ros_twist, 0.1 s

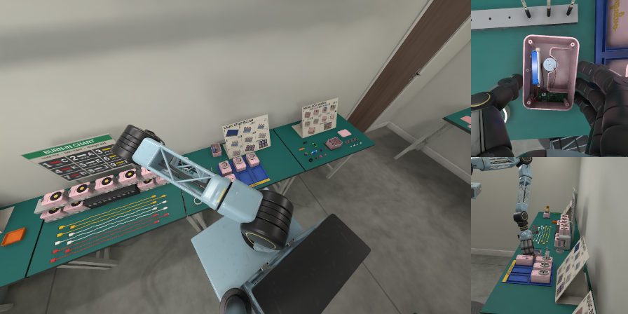R 558 2 846, 30 -10 -95, -33 -94 0, 83, tips 0 -54 176, 30 52 178, 0 52 178, -30 52 178. Camera 1 162 1936, 50 -34 -80, -57 -82 0

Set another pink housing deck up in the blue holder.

twist: {linear: {x: -0.003, y: 0.002, z: -0.013}, angular: {x: 0.00, y: 0.00, z: 0.00}}
gripper: {position: 0.064}
thumb: {thumb_x: 0.000, thumb_y: 0.000, thumb_z: 0.000}
index: {index_x: 0.000, index_y: -0.030, index_z: 0.000}
middle: {middle_x: 0.000, middle_y: -0.032, middle_z: 0.000}
ring: {ring_x: 0.000, ring_y: -0.032, ring_z: 0.000}
